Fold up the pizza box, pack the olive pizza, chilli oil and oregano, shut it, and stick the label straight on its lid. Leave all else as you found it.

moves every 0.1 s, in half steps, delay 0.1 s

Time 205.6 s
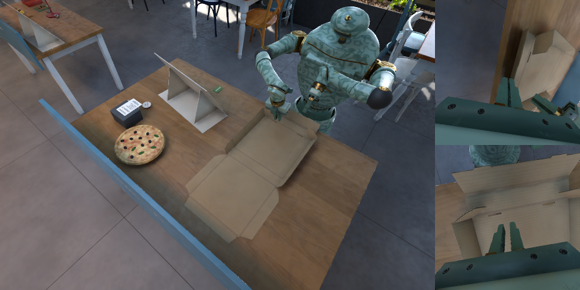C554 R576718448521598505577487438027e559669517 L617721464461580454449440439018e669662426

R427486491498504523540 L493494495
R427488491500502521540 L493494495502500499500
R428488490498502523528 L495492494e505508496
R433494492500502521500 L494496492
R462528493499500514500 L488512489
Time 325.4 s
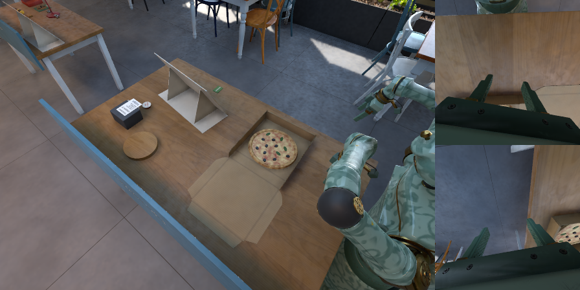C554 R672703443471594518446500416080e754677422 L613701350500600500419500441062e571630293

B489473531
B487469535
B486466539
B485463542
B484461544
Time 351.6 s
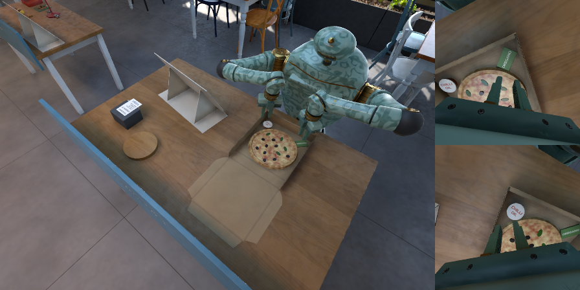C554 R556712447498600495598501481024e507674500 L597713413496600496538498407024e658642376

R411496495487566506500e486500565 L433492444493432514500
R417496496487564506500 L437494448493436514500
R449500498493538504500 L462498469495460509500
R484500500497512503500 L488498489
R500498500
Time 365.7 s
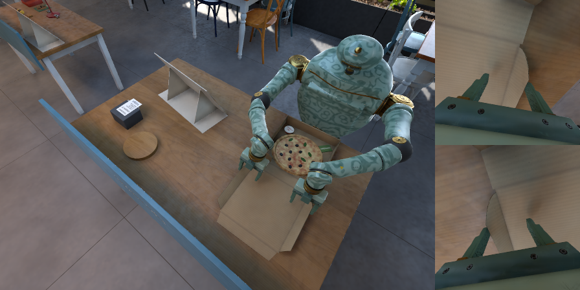C554 R533727371488599491579504438078e549685446 L583727334494599485579496439077e656664359

L489504515508502506500
hold
hold
hold
hold
R528500487492498496490 L482502523501500507490
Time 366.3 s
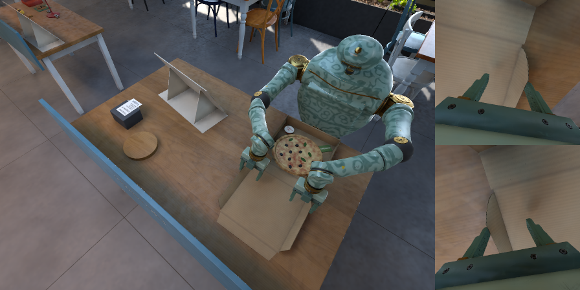C554 R533726371488599490579503438078e549685446 L583726334493599486579497439076e657664359

R540500479489498499500 L473500533496500511500e500486503
R546518474490498498472 L467518538501502510475
R538532476 L471530527
R524528482 L479528518
R510518494
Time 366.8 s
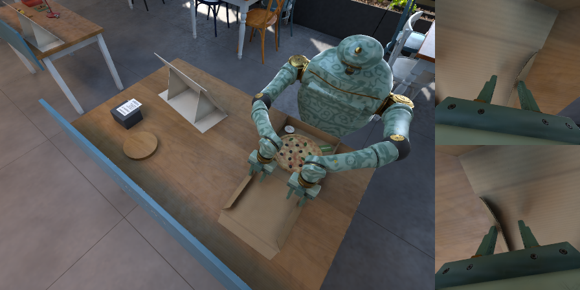C554 R540728366486598485580502439045e551687445 L577728340489598484579499439045e654663361

hold
hold
hold
L498508504
R503508500
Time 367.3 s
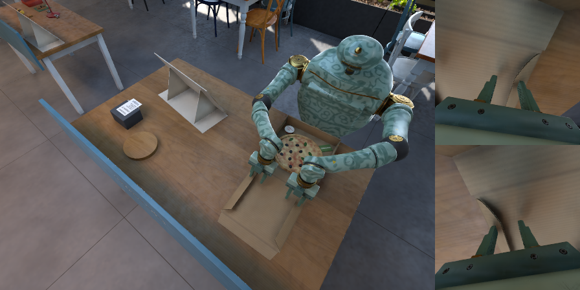C554 R541729366487598485579501439045e551688445 L577729341488598484579500439045e654664361

hold
R503508500
hold
R503508500
hold
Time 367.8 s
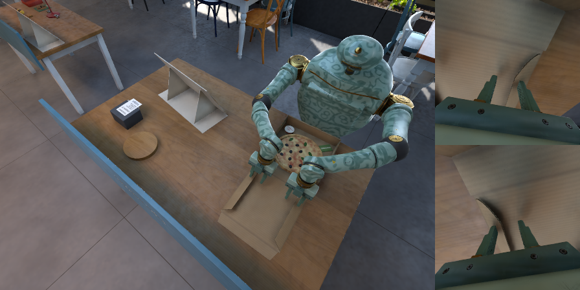C554 R541729366487598485579501439044e551688445 L577729341488598484579500439045e654664361

R503508500
L498508504
R503508500
hold
R503508500
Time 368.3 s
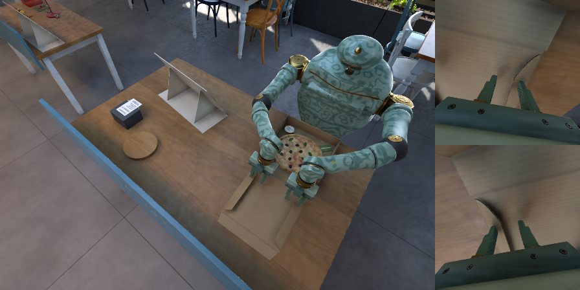C554 R541729366487598485579501439044e551688445 L577730341488598484579500439045e654664361

hold
hold
R500504503 L501504502
R485490513 L515488490
R466476525500502497500 L532474473
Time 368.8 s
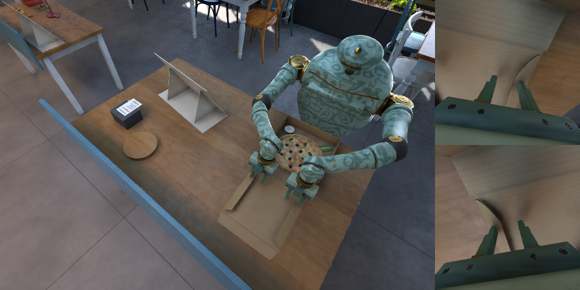C554 R540728366487598485580501439044e550688446 L578729340488598485579500438044e655664360

R449482529500502497500 L544482458502500499500
R443498529503500497500 L541498453503500497500
R463504518 L527504470
R488500507 L511500491
R500498503
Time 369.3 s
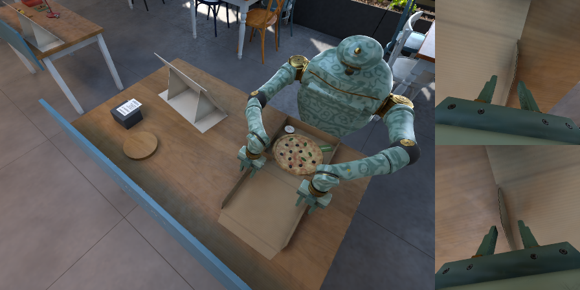C554 R530727372489598486579500439044e546687449 L585727332489598486579500438044e661664357

hold
L500500500
R499502498500500500503 L504492499
R498508494 L509476498
R498514491 L513462497500498500500
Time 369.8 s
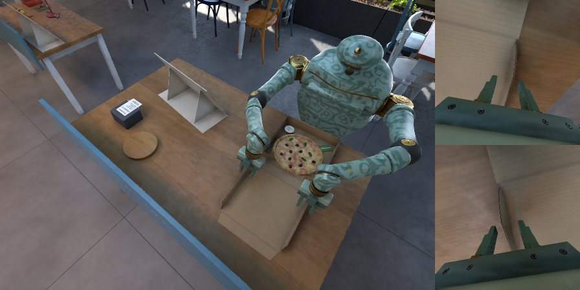C554 R529727371489598486579500439047e546687449 L586726331489598486579500439044e662663357

R498518491 L515458496
R499512493500498500460 L517464496503500503500
R499504496500498500460 L523472496506500510500
R500500500498500501460 L530480496511500517500e557488481
R503500500498500501488 L533484496513500518500e559496480
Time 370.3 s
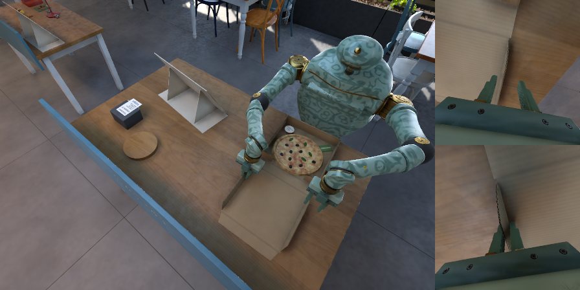C554 R529730369489598486580500440003e549687447 L591716330484598489579506439044e668659355

R501500502500500500500 L531482497511500517500
L531482497511500517500
R503490503492500506500 L533482499515500521500
R506468508476500518500 L538484502522500529500
R510450515466498525500 L538486505524500535500
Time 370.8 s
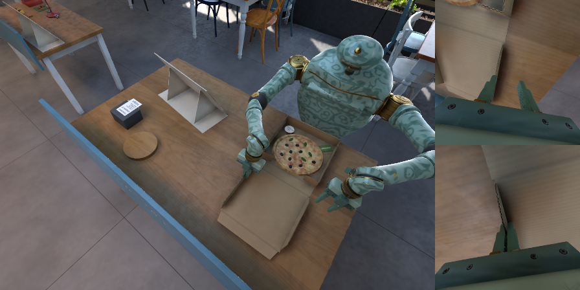C554 R529727370482596478579500439002e544690452 L601711329462592503575533442044e691661349

R514448520463498528500 L533488509522498536500
R518452519463498528500 L525490508521498535500
R521456522463498528500 L514488504521498532500
R521458525463496528500 L501480494519498529500
R522462526463496528500 L482466479516500523500
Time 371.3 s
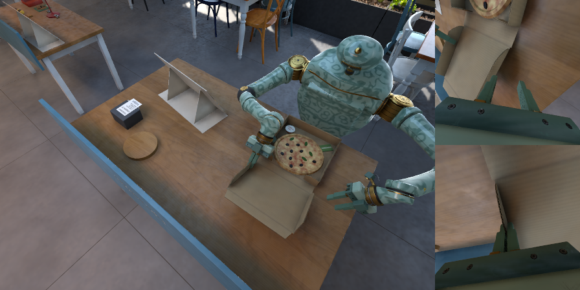C554 R533714375458573446579500439002e534695470 L606707329435574519560565454044e708671348

R523466528463498528500 L470458467514500520506
R524470529462498529500 L466458466513500518500
R527472532462498529500e493526545 L470460467510500515500e455514496
R528474534463498531500e496526542 L473464471510500512500e453518497
R523480528471498524500 L479474478509500511500e463514500
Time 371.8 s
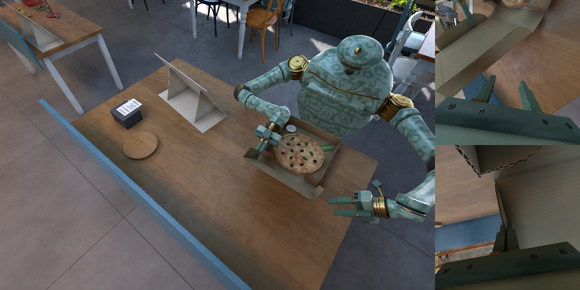C554 R540705384443535426579499439002e532703483 L598696320425560527549578462050e697674347

R513490515486498512500 L489488491
hold
hold
hold
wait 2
R501498502500500503500 L502496499
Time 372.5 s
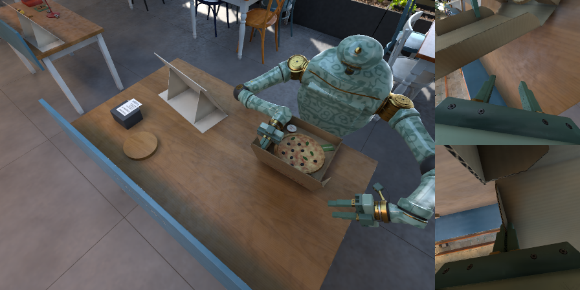C554 R541704386442528423580499439002e532704485 L597695318423558528547580463050e694675347

hold
hold
hold
L473508520499502498500e483512501
L445514538e464518501
L438510541499502498500
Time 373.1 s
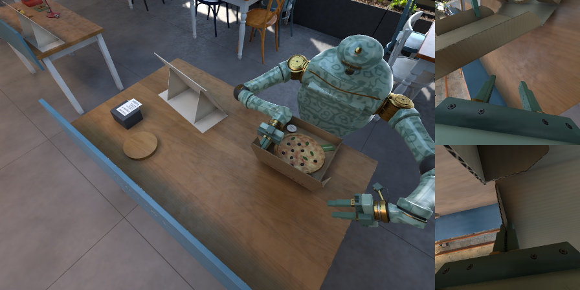C554 R541704386442527424579500439002e532705485 L592696321424558529547580463050e690677348

L451502538
L480490538
R501498502500500503538 L506482532
L511486519
hold
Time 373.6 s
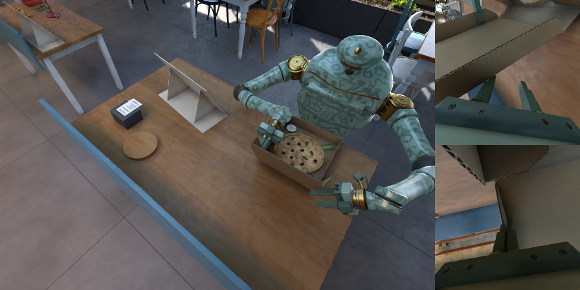C554 R541704386442527423580500439022e532705485 L585695330424559529548579462050e690676348

R500500500500500500500 L500498503501500502500
hold
hold
R501494507502500499500 L503496503
R502476537514500488500 L509490511
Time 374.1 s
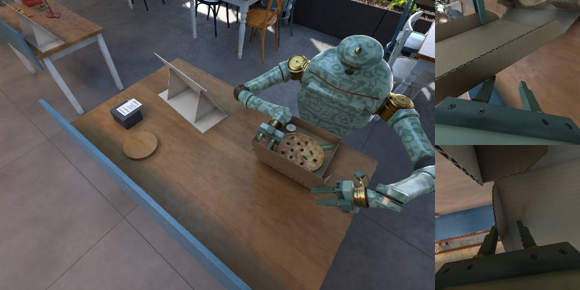C554 R541704386442527424580500439040e532704485 L585694331424558529547580463050e690676348

R505456569525502477500 L515484518501500502500
R508456579527498464500e477446532 L522480526504500502500
R506466576525494455500e474438550 L526480531508502501500
R503476573522490445500 L528480537512502498500
R502480571518488438503 L530478540513502497503
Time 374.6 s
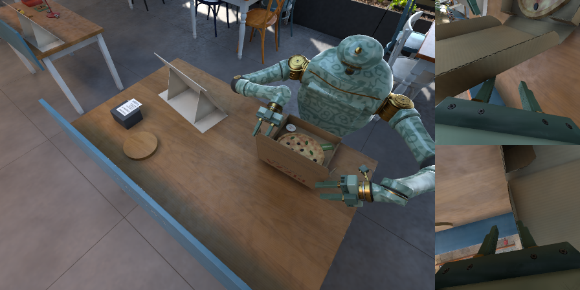C554 R542696401454554430580491441040e527694492 L590691336424557531547581465050e696676347

R504478570516486435500 L532474541516502497500
R505478566516486432500 L532476541516502497500
R504476546513488432503 L533480540515502496500e535488505
R501474520512488433507 L535482541515504496500
R499472493509488433500 L535486541517504496500
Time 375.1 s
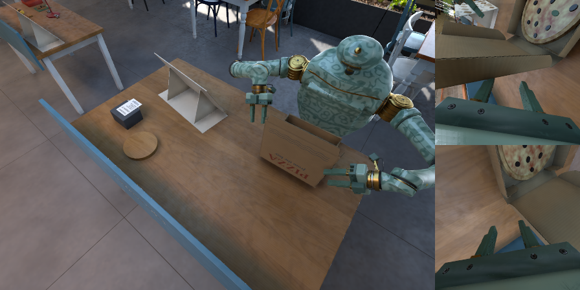C554 R543689418510578438567449447050e526685512 L599685348426554540550584477053e707673348

R498472470506490432504 L533490540519504495503
R496472461505492434500 L535492539518504493500
R498472463504492436500 L537492542516504494500
R505476475503494448500 L538492546515502493500
R516482492504498461504 L540496548513500494504
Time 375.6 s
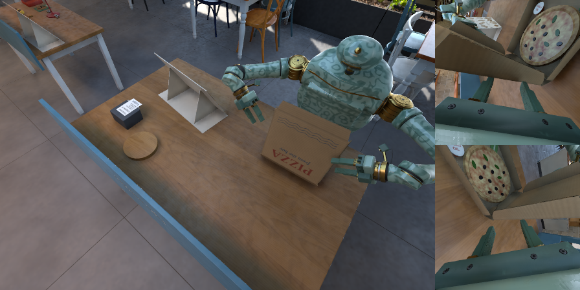C554 R542683411556561445534422448054e525686502 L608683358430551550553584489056e713673349

R530490511506502476500 L542500551512498495500
R538494523505504488500 L544504549510498494500
R527498519 L530502533
hold
hold
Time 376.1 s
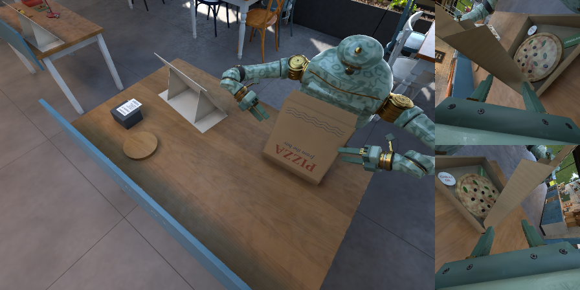C554 R549680413568550446516418445058e525688504 L618683370432550553558582498060e724674353

hold
hold
R530500496503498500500 L509500511500498500500
R558502491503496500500 L518502519500496500500
R559506505 L524504519
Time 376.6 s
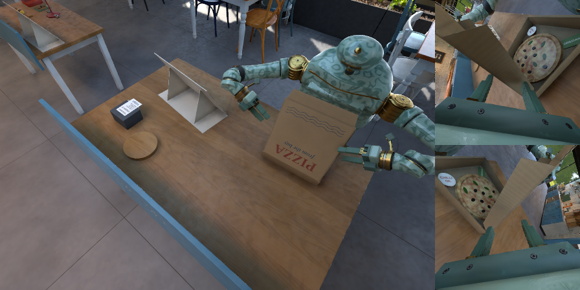C554 R551681412568550447516419444058e525688503 L618683370432550553558581498060e725674353

R549514524e504518523 L522508520500498500497
R539520538 L522512523
R536524543502498499493 L523518525500500500494
R532526538 L523524530
R532526528 L515526534
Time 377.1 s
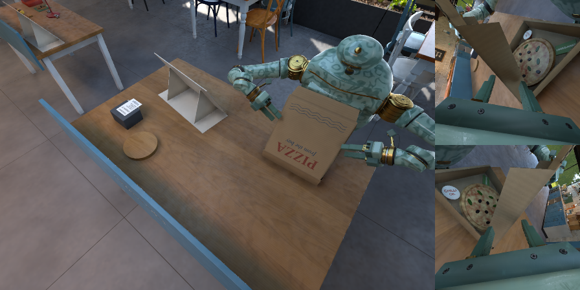C554 R565686419569551448517419444051e527693512 L625687377430550552558582499051e734676357

R534516506499500498500 L496516532
R535508489500500500494 L479508531500500500495
R530516496 L486516527
R525528511500500500495 L505528527500500500495e509498505
R522536523 L516538526e520502512
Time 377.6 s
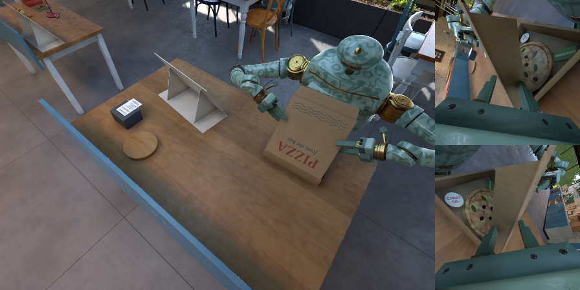C554 R572690420569551449517419444046e527694513 L624691385431550552558582499046e733677357

R518538524499500498500 L516540523
R510526515 L512526514500500500497
hold
hold
hold
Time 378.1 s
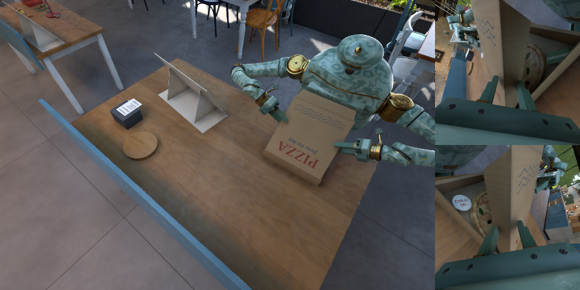C554 R576698425569550448517419444041e529696520 L627699389430550552558582499039e737678359

hold
R506522508500500500497 L506524508500500500497
R511544517500500500495 L512548514500500500496
R514554517 L513556515
R506548516 L516550510
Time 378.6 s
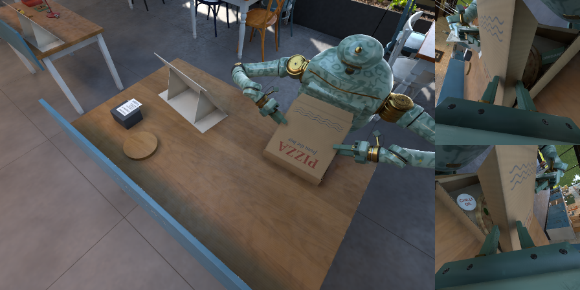C554 R577704427569551448517419444036e530698523 L628705391430549552558582499036e738679360

R476520530 L538524484
R452488540498496504507 L558494457
R468468521495482519500 L545484454500496503500
R495464494494468536500 L518488462502494506500
R515462472492460546500 L497496466505492506500
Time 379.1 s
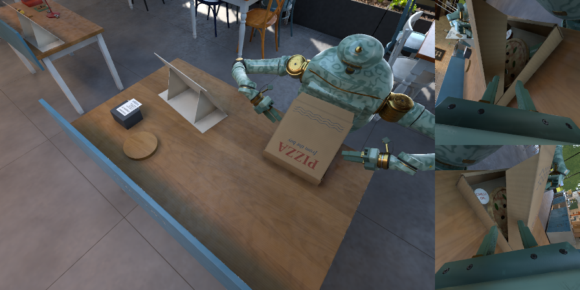C554 R571704432567559455536421450043e530695525 L638708383428548550556583501035e749679368

R528458461488456551500 L490496469504490507500
R534454456488454554500 L488496473504488507500
R534454456490454553500 L488496473504488507500
R532454455490452553500 L485498473504488507500
R533456452488454554500 L485498473502488509540
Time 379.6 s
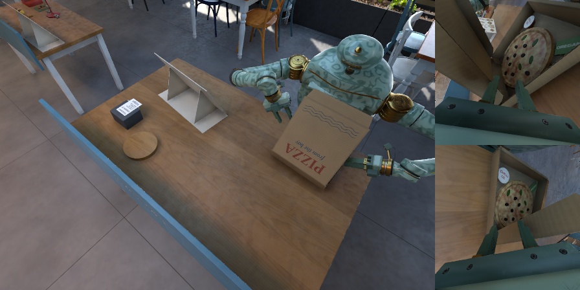C554 R579692421547584474584448484043e526684489 L634707375420541544549586510035e748679367

R534460451488454554500 L487496475502490509540
R539466447488454551500 L487496475504490507538
R544474443488454551500e550436398 L485496473504488507500
R547480437488454554500e560444400 L485496473504488507500
R549480433486454556500 L485496476502490509500
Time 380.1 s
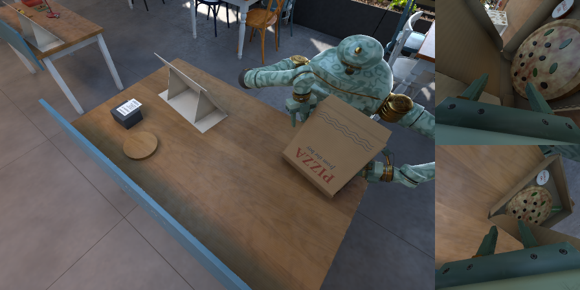C554 R589685407515596478597490524043e534668467 L631707368413533537542589518080e748680367

R549482433487454553500e573440426 L485496476502490509500
R550482435487454553500e575440440 L488496473501488507500
R550480435487454553500e580448443 L487496475502488506500
R550480432487454553500e581462448 L487498472504490507500
R547482435489456549500e577476454 L488498473504490507500
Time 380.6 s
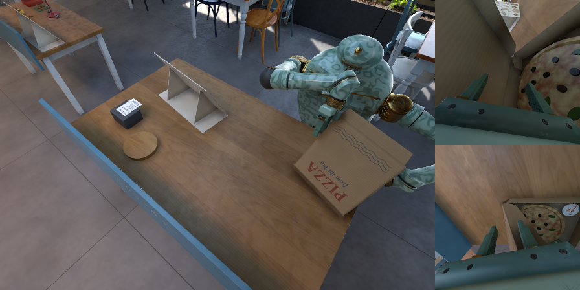C554 R604679387475590465565542563043e559650444 L626706359407525528532591525080e745682365

R532486460492474530500 L494496484501492504500
hold
R502498499498498501500
hold
hold
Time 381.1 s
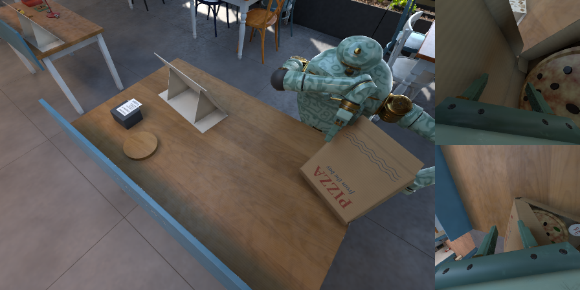C554 R607678382468585459551552568043e565649440 L625706357406523525530592526080e745683365

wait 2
B499500500
B497500500
B495500500
B494499500
B493499500
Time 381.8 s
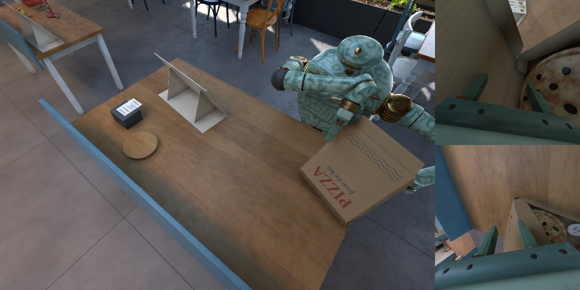C554 R608678383468585459551552568043e566649442 L626706358406523525530592526080e746683366

B492499500
B491499500
B491499500
B491499500
B490499500
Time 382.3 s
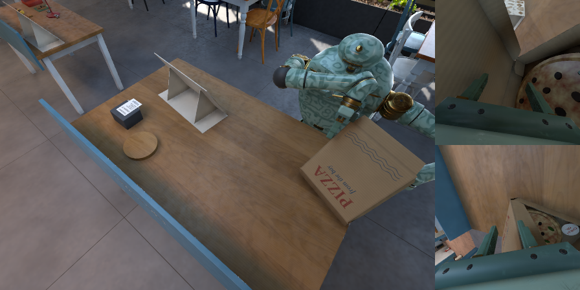C554 R611678387468585459551552568043e569649446 L629706362406523525530592526080e749683370

B490499500
B490499500
B491498500
B492499500
B493499500
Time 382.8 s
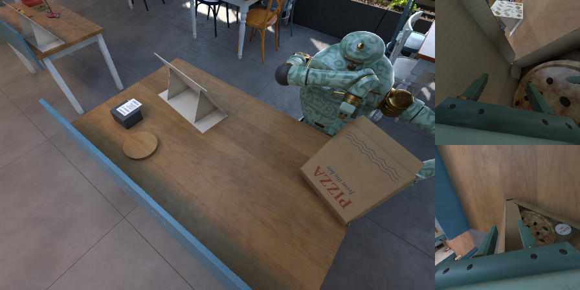C554 R614678391468585459551552568043e571649450 L631706366406523525530592526080e751683374

B495499500
B496500500
hold
B498500500
B491498500
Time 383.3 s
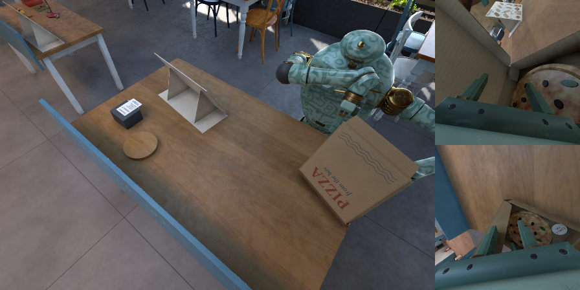C554 R615678393468585459551552568043e573649452 L633706369406523525530592526080e753683377

B477497500
B463495500
B453494500
B450494500
B454494500
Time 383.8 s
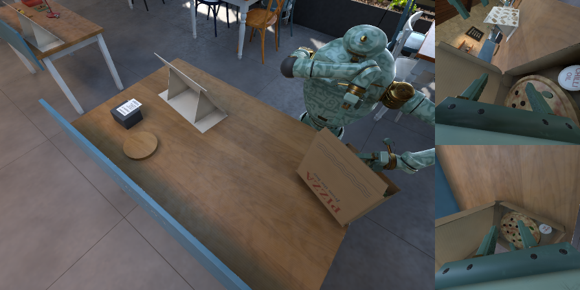C554 R625678409468585459551552568043e584649469 L643706384406523525530592526080e764683394

B462495500
B476497500
hold
hold
hold
